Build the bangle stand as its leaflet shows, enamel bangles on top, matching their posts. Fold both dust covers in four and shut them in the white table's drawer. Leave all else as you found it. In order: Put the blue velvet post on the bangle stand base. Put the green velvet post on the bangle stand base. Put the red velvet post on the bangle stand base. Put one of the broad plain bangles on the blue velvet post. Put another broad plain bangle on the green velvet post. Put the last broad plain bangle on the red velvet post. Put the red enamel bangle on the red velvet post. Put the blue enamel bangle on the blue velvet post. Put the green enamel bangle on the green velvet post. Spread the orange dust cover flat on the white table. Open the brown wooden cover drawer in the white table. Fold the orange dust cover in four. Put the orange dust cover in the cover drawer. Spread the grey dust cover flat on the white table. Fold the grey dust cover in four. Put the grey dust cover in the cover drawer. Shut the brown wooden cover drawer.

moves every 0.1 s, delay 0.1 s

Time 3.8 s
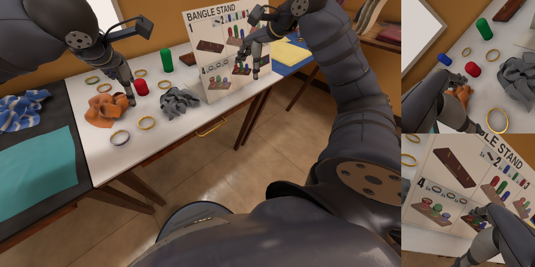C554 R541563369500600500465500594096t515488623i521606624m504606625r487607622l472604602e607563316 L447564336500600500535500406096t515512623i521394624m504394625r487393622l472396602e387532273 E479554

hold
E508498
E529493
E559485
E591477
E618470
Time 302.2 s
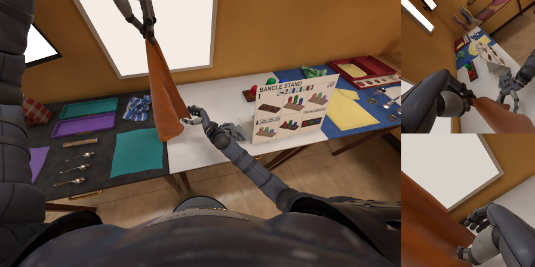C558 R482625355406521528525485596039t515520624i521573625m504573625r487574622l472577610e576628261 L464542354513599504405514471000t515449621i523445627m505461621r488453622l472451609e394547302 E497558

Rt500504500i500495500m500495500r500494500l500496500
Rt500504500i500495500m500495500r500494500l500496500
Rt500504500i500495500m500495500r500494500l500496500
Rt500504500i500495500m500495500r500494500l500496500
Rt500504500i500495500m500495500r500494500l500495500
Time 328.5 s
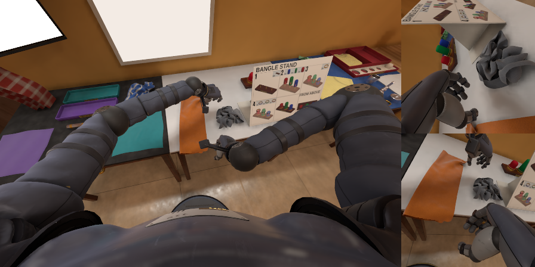C558 R517629308476597496520509598026t515526624i521567625m504568625r487568622l472570609e597563313 L514633385492593537406506465038t515474624i521410626m504433625r488432622l472430609e433581312 E497558

B483500500
hold
hold
hold
hold
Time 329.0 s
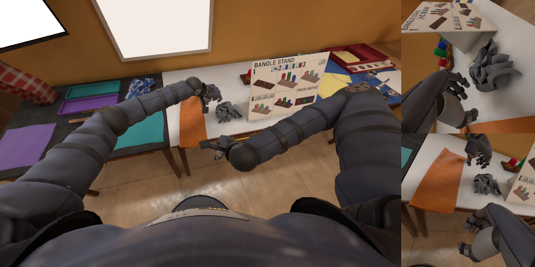C558 R517630307476597496520509598026t515526624i521567625m504568625r487568622l472570609e597563311 L514634384492593536406506465038t515474624i521410626m504433625r488432622l472430609e433581310 E497558

R500499498
hold
hold
hold
hold
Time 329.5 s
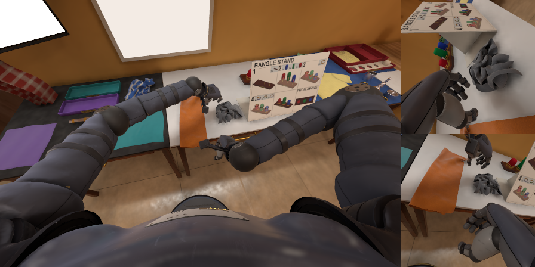C558 R517630307476597496520509598026t515526624i521567625m504568625r487568622l472570609e597563311 L514634384492593536406506465038t515474624i521410626m504433625r488432622l472430609e433581311 E497558

R500501500t500499500i500501500m500501500r500502500l500502500 L499498498t500503500m500497500r500497500l500497500
R502507502502499500500t500496500i500504500m500504500r500505500l500504500 L496493494500497498500t500504500i500509500m500496500r500496500l500496500
R505515505503497499500l500504500 L492488490500494495500i500511500
R508522508505496498500 L488483484500492493500i500511500
R511527510507496498500e508510493 L485479479500490491500i500512500
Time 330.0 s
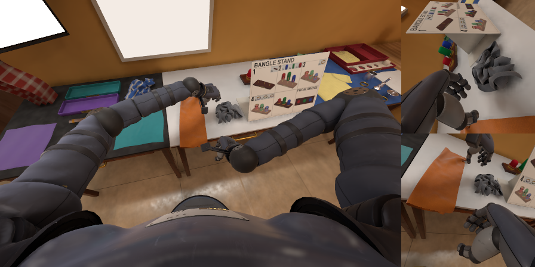C558 R519636310477597499516504599033t515522624i521571625m504571625r487572622l472574609e599566310 L511629380496593536410512458038t515478624i521420626m504429625r488428622l472426610e425582309 E497558

R514528511508495498500e512512489 L484478477500489490500t500494499i500501500m500501500
R516527511508494498500e519518481 L483480476499489490500t500501500i500503500m500499500
R518523509509495498500e522520477 L483483475499488490500t500501500i500503500
R518519508511495498500e520518477 L484486474500488490500m500499500
R517515506513495498500e518517476 L484489474500488490500
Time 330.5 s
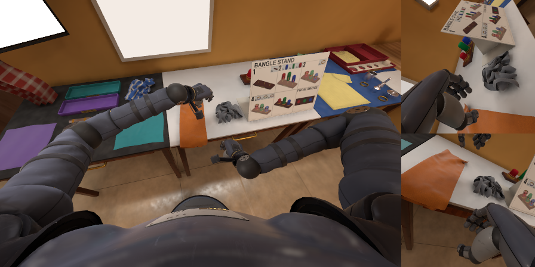C558 R528650316481597514506487599034t515522624i521571625m504572625r487572622l472574609e608575300 L502618366506593536426529439034t515477624i521427626m504428625r488428622l472426610e409589300 E497558

R518513505515496498500e517517475 L484493474499488490500
R519511504515496498500e517514475 L485497475500489490500
R520511504515496498500e516512475 L486501475502489489500
R520510505515496499500e515510474 L487503475503489489500
R521510504514495498500e514507475 L487504476503489490500
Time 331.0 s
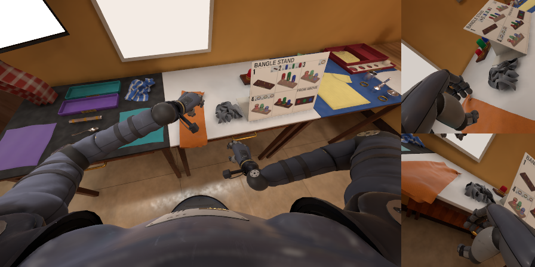C558 R538656320483590539497460592034t515522624i521571625m504572625r487572622l472574609e617582286 L494617352517590541448544426034t515477624i521428626m504428625r488428622l472426609e400601284 E497558

R523510503514495498500e511505479 L486505476503489490500
R523509504515496499500e509505482 L487507475503489490500
R522509504515496498500e507506483 L487509475503489489500
R521509504515496498500 L487509475503489489500
R519508503515497499500 L487510474503489490500
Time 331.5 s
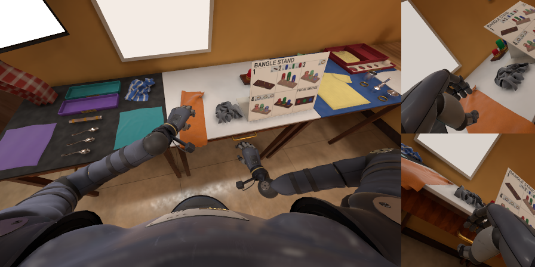C558 R551661323482577561487436576034t515522624i521571625m504572625r487572622l472574609e621585276 L487620339525582551476556421034t515477624i521428626m504428625r488428622l472426609e396613262 E497558

R518506504515499501500 L488512474503489490500
R516506504515500502500 L489512475504489490500
R515506503515501502500 L490512476504489490500e505511454
R515506503515502502500 L491513477503488489500e507508456
R515506503515502502500 L492514477504489490500
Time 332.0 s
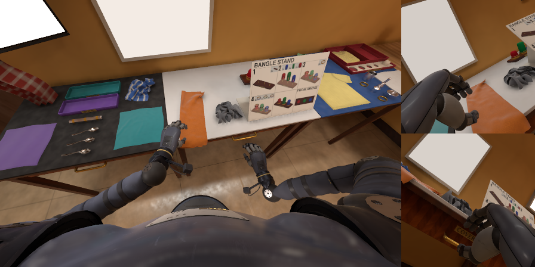C558 R560663325480556581489417554034t515522624i521571625m504572625r487572622l472574609e618593275 L481626325529573561505563422034t515477624i521428626m504428625r488428622l472426609e398620236 E497558

R515505503515501503500 L492516475507492494500
R515505503514501503500e490519491 L492518474509496498500
R514505503513502502500e490519490 L493520476509498500500
R513504503512502501500e490517492 L495521479509500501500
R509503503509501501500e492513493 L497517485507500502500
